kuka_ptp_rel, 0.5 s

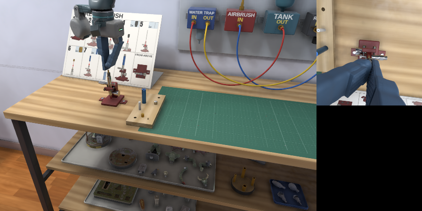R joints -4 58 89 1 33 -1, 636 42 141, 0 1 -100, -8 100 1, 0. Torso joints 336. Camera 72 -469 417, 76 42 -50, 49 -87 1

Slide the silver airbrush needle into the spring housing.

PTP_REL {A1 -0.01, A2 0.00, A3 -0.01, A4 -0.04, A5 0.01, A6 0.05}
GRIP(14.0)
